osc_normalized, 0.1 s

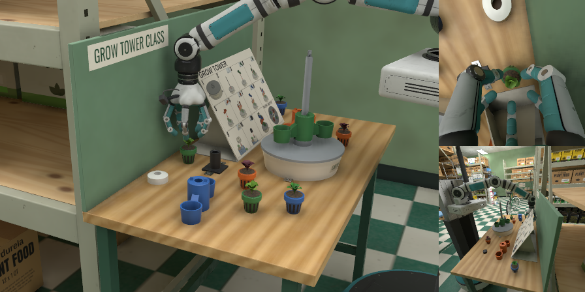R 670 368 102, 0 0 -100, 54 -84 0, 61, tips 0 -38 147, 37 -12 146, 23 31 147, -23 31 147, -37 -12 146. Base. Camera -341 1500 655, 58 -73 -37, -78 -62 2

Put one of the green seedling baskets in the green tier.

[-0.001, 0.001, -0.071, 0.000, 0.000, 0.000, 0.29, 0.000, -0.016, 0.006, 0.024, -0.006, 0.014, 0.017, 0.016, 0.013, -0.017, 0.018, 0.013, -0.018, -0.006, 0.008, 0.000, 0.000, 0.000]
